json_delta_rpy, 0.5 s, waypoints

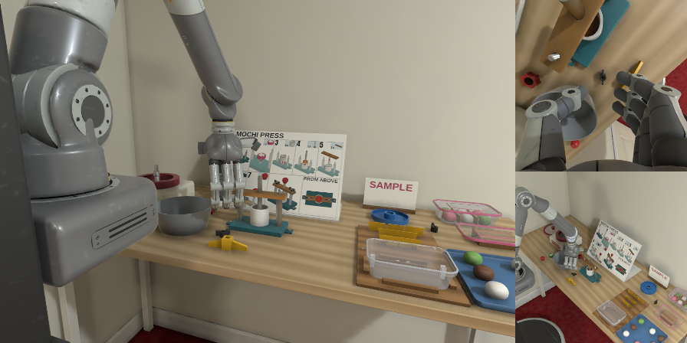R 473 -58 114, 1 -1 -100, -83 -55 0, 45, tips 0 -35 176, 30 33 178, 0 33 178, -30 33 178. Base. Camera -242 -390 355, 93 31 -21, 32 -95 1

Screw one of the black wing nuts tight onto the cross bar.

{"arm": {"position": {"x": -3.8, "y": 1.2, "z": -26.3}, "rotation": {"roll": 0.0, "pitch": 0.1, "yaw": -6.8}, "grip": 0.29, "thumb": {"thumb_x": 0.0, "thumb_y": 0.1, "thumb_z": -0.1}, "index": {"index_x": 0.0, "index_y": -0.3, "index_z": -0.1}, "middle": {"middle_x": 0.0, "middle_y": -0.3, "middle_z": -0.1}, "ring": {"ring_x": 0.0, "ring_y": 0.6, "ring_z": -0.1}}, "base": {"forward": -0.2, "left": 0.0, "turn_left": 0.0}}
